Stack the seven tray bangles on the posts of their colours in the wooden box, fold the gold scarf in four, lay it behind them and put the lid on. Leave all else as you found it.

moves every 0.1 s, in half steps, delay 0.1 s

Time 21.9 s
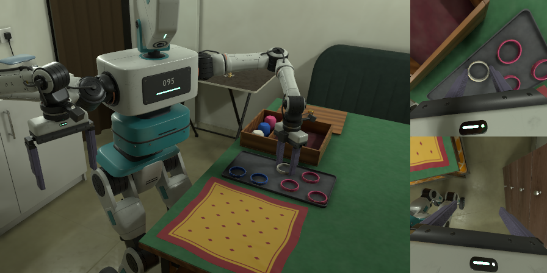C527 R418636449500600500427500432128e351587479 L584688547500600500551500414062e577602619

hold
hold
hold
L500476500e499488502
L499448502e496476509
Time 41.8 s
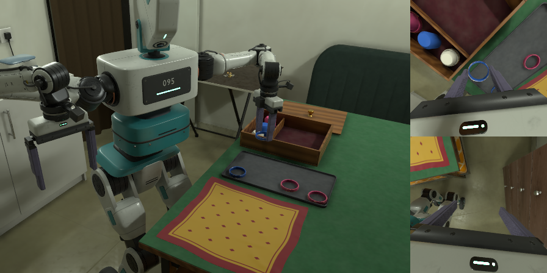C527 R418636449500600500427500432128e351586479 L565666575500600499542499409063e564606650

L518504605501510498500
L519504606500510500500e405502572
L519504606502510501500e410508558
L518504600503510499500e416506545
L515504584503508499500
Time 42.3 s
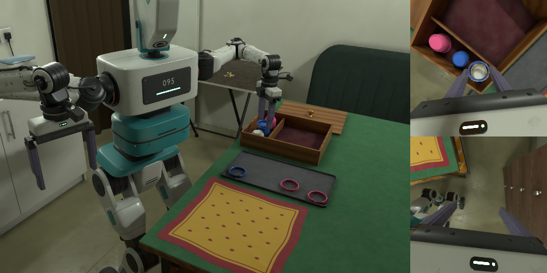C527 R418636449500600500427500432128e351586479 L570668604500600499533499406063e537606673

L512502563503506499500
L507500533
hold
hold
L500500500
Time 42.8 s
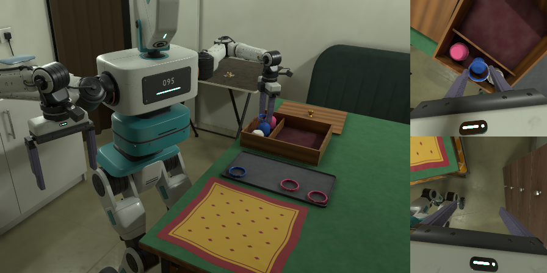C527 R418636449500600500427500432128e351586479 L572668618500600500529500404063e526606677

hold
hold
L500518500
L501536498500502500500
L501542498
L500542500
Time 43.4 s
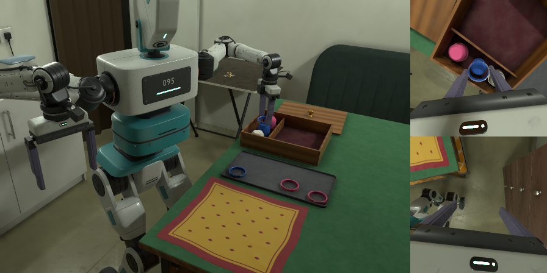C527 R418636449500600500427500432128e351586479 L573673618500600500528500404063e526605677

L500544500e503504499
L503544499e506506499
L503540499e502502501
L500534500500500500506
L498520499
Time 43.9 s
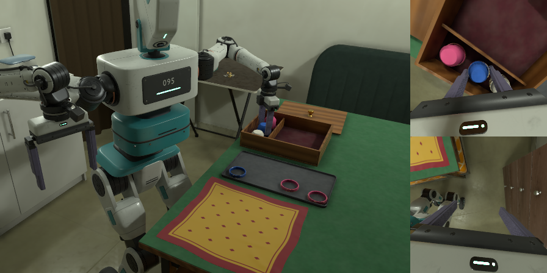C527 R418636449500600500427500432128e351586479 L573684618500600500528500404063e527606677

hold
hold
hold
hold
L500472500
L500440500
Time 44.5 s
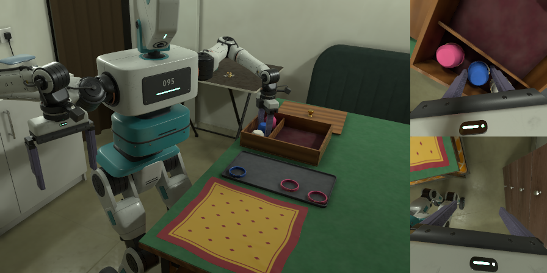C527 R418636449500600500427500432128e351586479 L573687618500600500528500404069e528605677

L500416500e489506502
L502406494e504510501
L504420464499500502500
L507444431499500502511
L510472408
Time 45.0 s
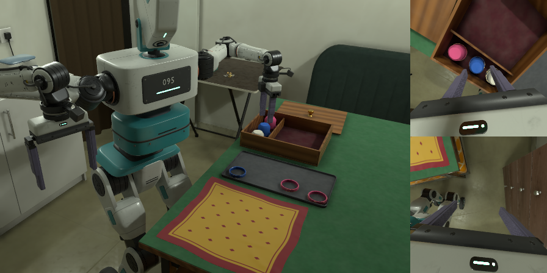C527 R418636449500600500427500432128e351585479 L573664613500600499528499404069e534606674

L509494398
L509504394
L511506395
L511504395
L511504395
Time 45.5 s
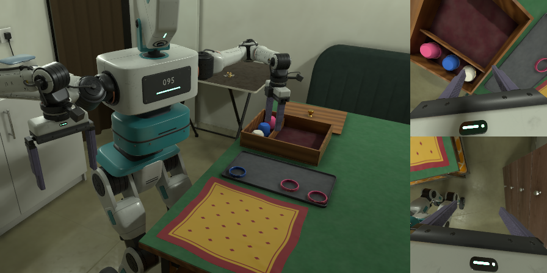C527 R418636449500600500427500432128e351585479 L576663587500600500528500404080e556605659

L511504395
L511504395
L508504396
L508504396
L511504395e531498401
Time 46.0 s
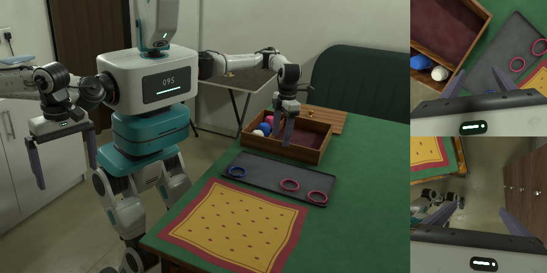C527 R418636449500600500427500432128e351585479 L579664558499600500528500404080e574607632

L511504395
L511504395
L511510399
L510532416
L509554434
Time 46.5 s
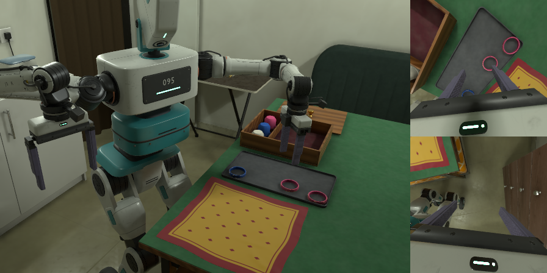C527 R418636449500600500427500432128e351586479 L581666529499600500528501404080e579607603

L507560464
L503554488
L503532499
hold
hold
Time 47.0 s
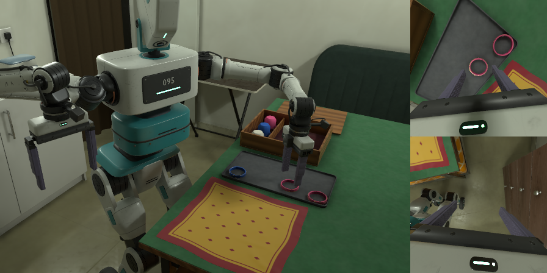C527 R418636449500600500427500432128e351586479 L582679519500600500528500404080e578612595

hold
hold
L500520500
L500538500
L502542501
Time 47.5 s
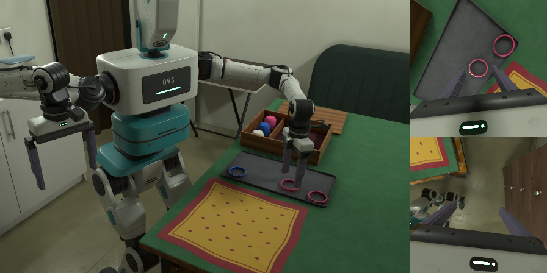C527 R418636449500600500427500432128e351586479 L582683520500600500528500404080e578614595

L502536501
L500522500
hold
hold
L499500502500500500497
hold
